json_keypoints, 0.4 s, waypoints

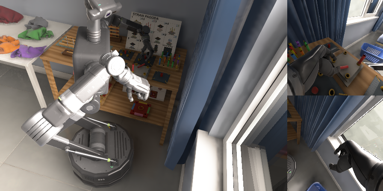R 206 -336 1129, 0 0 -100, 100 9 0, 23, tips 15 20 125, 15 73 125, 7 44 74, -10 40 66, -22 39 59. L 345 364 838, -41 -51 -76, -71 70 -9, 14, tips 15 -26 124, 15 -67 125, 6 -44 74, -10 -40 66, -21 -39 60. Base. Camera 105 -950 1757, 14 70 -70, 99 -12 8
{"right": {"points": [205.9, -335.2, 1248.7, 184.7, -337.5, 1128.7, 227.8, -333.8, 1128.8], "thumb": [14.7, 20.1, 124.8], "index": [15.2, 73.3, 125.5], "middle": [6.6, 43.6, 74.0], "ring": [-10.2, 40.1, 65.7], "little": [-21.6, 39.2, 59.3]}, "left": {"points": [393.9, 424.5, 929.4, 333.0, 375.5, 836.7, 357.1, 351.7, 839.7], "thumb": [14.6, -26.4, 124.0], "index": [15.0, -66.9, 125.3], "middle": [6.3, -43.7, 74.4], "ring": [-10.0, -40.1, 66.3], "little": [-21.4, -39.4, 59.9]}, "base": [0.0, 0.0, 0.000]}

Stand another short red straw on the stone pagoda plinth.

{"right": {"points": [205.9, -335.6, 1248.7, 184.6, -337.8, 1128.6, 227.7, -334.1, 1128.7], "thumb": [14.6, 20.2, 124.8], "index": [15.1, 73.7, 125.4], "middle": [6.6, 43.6, 74.1], "ring": [-10.3, 40.0, 65.7], "little": [-21.3, 39.2, 59.3]}, "left": {"points": [402.4, 430.0, 911.1, 336.4, 378.6, 823.3, 358.0, 352.2, 829.3], "thumb": [14.5, -26.4, 124.0], "index": [14.7, -67.5, 125.3], "middle": [6.3, -43.6, 74.5], "ring": [-10.0, -40.2, 66.6], "little": [-21.5, -39.4, 60.1]}}
